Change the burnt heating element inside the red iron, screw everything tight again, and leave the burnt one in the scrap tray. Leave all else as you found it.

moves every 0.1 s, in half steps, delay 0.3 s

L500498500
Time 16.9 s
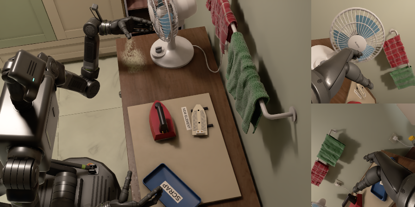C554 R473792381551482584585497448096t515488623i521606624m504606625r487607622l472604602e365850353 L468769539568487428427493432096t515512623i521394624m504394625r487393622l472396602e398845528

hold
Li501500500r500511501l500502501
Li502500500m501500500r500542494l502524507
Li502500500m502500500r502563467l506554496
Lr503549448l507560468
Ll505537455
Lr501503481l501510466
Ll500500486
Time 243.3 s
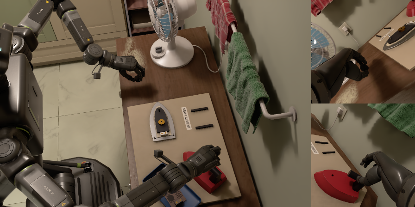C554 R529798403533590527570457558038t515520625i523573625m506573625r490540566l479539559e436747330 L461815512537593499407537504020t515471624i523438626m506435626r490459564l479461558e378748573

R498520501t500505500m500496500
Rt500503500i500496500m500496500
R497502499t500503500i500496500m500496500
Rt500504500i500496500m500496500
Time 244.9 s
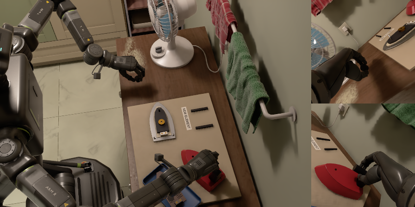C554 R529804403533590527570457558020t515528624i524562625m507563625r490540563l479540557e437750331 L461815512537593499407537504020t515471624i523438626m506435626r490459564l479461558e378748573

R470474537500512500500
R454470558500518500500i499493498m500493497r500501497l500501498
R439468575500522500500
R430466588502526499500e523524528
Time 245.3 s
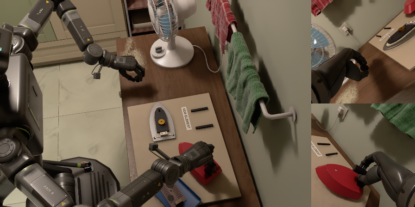C554 R524798408534591525573458554020t515527624i524562625m506562625r490540559l479540554e436746330 L461815512537593499407537504020t515471624i523438626m506435626r490459564l479461558e378748574

R428472593502526499500t501517495r499501499l500501498e536512544
R428476593502526499500
R427482594500526500500
R427486591500528500500m499492497r500502499
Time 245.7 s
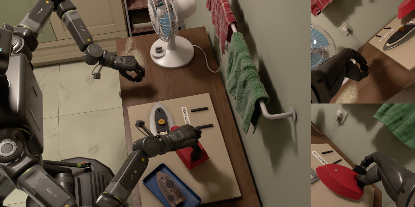C554 R513793424537591520580458542020t515527624i524562625m506562625r491541557l479541552e438753332 L461815512537593499407537504020t515471624i523438626m506435626r490459564l479461558e378748573

R426490592500526500500e553510610
R431494585500524500500e545508612
R440500573498520501500e535508607
R454510553498516501500e522514584
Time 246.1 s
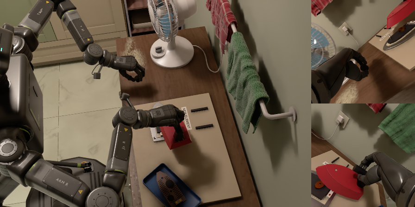C554 R499790442541590514587457526020t515527624i524562625m506562625r490543556l478542551e448756347 L461815513537593499407537504020t515471624i523438626m506435626r490459564l479461558e378748574

R470510533500512500500e512512558
R486506512
hold
hold
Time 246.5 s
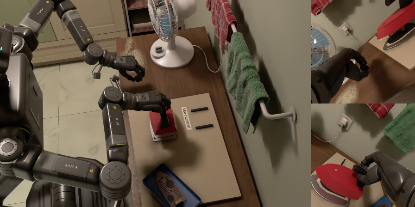C554 R488791456542590508589457515020t515527624i524562625m506562625r490543556l478542551e455758367 L461815513537593499407537504020t515471624i523438626m506435626r490459564l479461558e378748574

hold
hold
hold
hold
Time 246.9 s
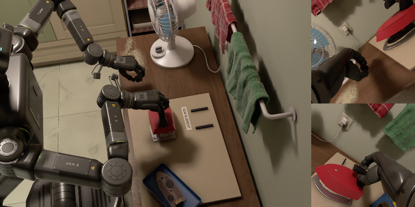C554 R487791457542590507589457513020t515527624i524562625m506562625r490543556l478542551e455759371 L461815513537593499407537504020t515471624i523438626m506435626r490459564l479461558e378748573

hold
hold
hold
R500496496
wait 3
R496508497496502500500
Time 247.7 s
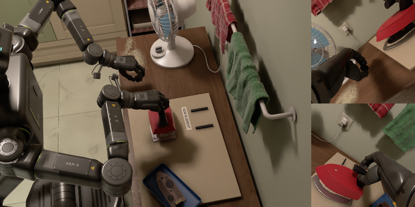C554 R487791457542590507589457513020t515527624i524562625m506562625r490543556l478542551e455759371 L461815513537593499407537504020t515471624i523438626m506435626r490459564l479461558e378748574

R497520499491504500500
R497530499
R497532499
R498528497
